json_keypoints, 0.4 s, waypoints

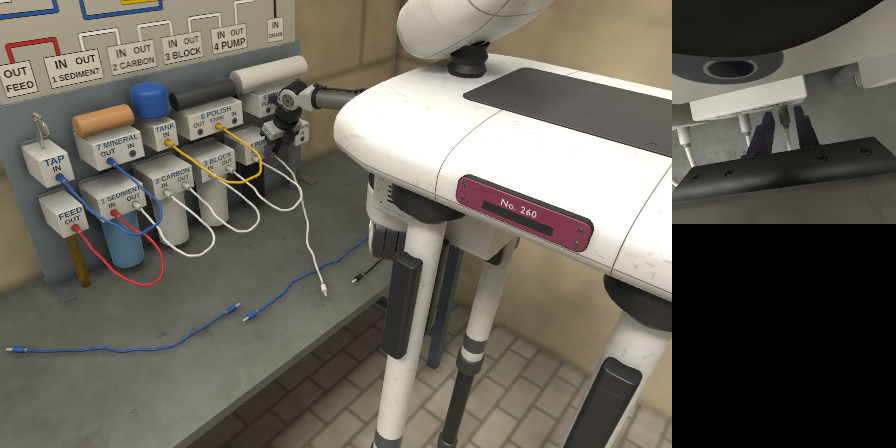R 883 -262 208, 46 -1 -89, -1 -100 0, 28. Base. Camera -154 637 855, 54 -63 -55, -74 -67 3
{"arm": {"points": [827.2, -261.0, 314.0, 883.0, -237.7, 207.5, 882.3, -285.9, 207.5]}, "base": [0.0, 0.0, 0.000]}

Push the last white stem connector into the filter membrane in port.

{"arm": {"points": [800.2, -258.7, 335.9, 854.4, -232.1, 229.4, 856.7, -280.2, 229.5]}, "base": [0.1, 0.0, 0.000]}
